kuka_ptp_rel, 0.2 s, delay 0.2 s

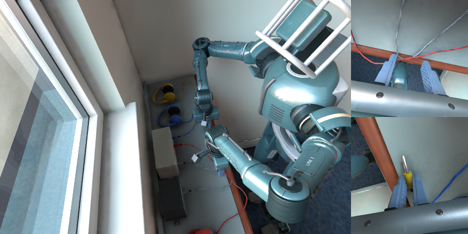R joints 84 44 -98 124 79 -82 -5, 353 -139 19, 1 0 -100, 100 -7 1, 12. L joints 116 40 -116 122 104 -73 75, 367 139 110, -1 0 -100, -1 -100 0, 44. Torso joints 479. Base. Camera 477 626 986, 1 -67 -74, -97 16 -16

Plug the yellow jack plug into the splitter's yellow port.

R: PTP_REL {A1 1.31, A2 -2.11, A3 2.87, A4 -2.77, A5 2.91, A6 -2.21, A7 14.07}
R: GRIP(0.4)
L: PTP_REL {A1 0.04, A2 0.04, A3 0.00, A4 0.10, A5 -0.02, A6 0.00, A7 0.06}
